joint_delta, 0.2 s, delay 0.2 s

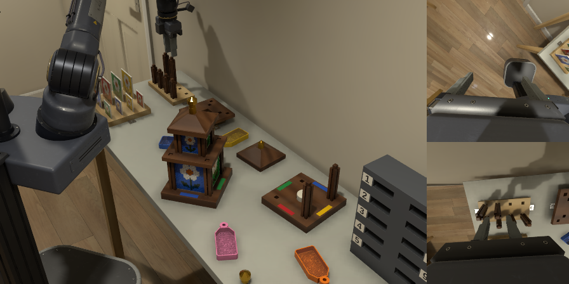R joints -23 69 -54 57 31 69 23, 633 -199 149, 0 0 -100, -61 -79 0, 36. L joints 6 8 -10 93 -19 74 -12, 401 383 334, 0 0 -100, 0 -100 0, 110. Torso joints 579. Base. Camera -901 -953 885, 77 30 -56, 34 -94 -4

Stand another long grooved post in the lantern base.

R506511505503503486502500 B500500500
